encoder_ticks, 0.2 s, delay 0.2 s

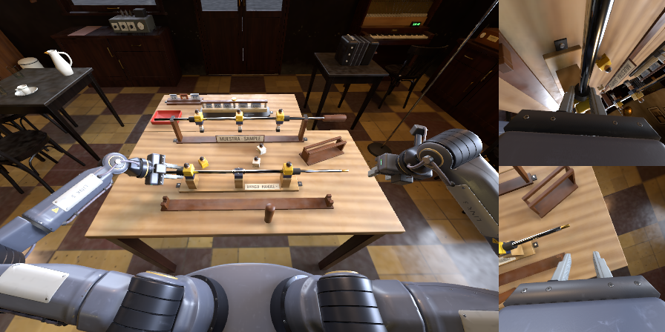R joints 92 56 122 110 100 -94 37, 395 -419 216, 41 -10 -91, -23 -97 0, 42. L joints 79 60 83 101 137 -50 84, 498 282 98, 39 -64 -66, 87 1 50, 26. Torso joints 485. Base. Head 0 50. Camera 49 0 674, 64 0 -77, 0 -100 0
3099,2687,3440,3303,3183,981,2472,42,2942,2733,2989,3192,3604,1477,3004,26,485,0,0,2048,2047,2616

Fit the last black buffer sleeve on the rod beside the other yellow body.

3099,2686,3440,3303,3182,981,2472,42,2941,2734,2987,3192,3603,1478,3005,42,485,0,0,2048,2047,2616
